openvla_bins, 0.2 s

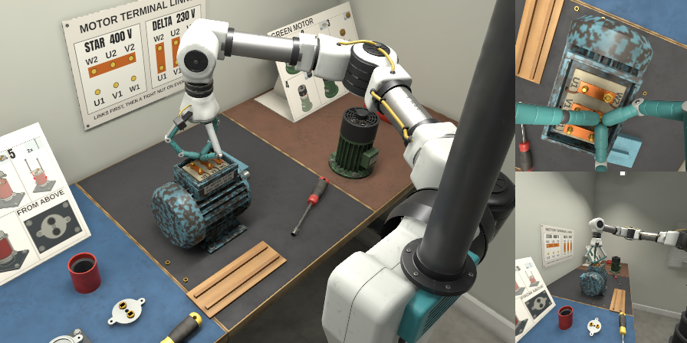R -133 -15 1182, -5 76 65, -58 -55 60, 4, tips 0 -9 166, 6 5 167, -8 4 167. Base. Camera 947, 5 -76 -65

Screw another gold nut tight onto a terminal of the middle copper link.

129 128 128 123 196 185 0 128 128 128 128 128 128 128 128 128 128 128 128
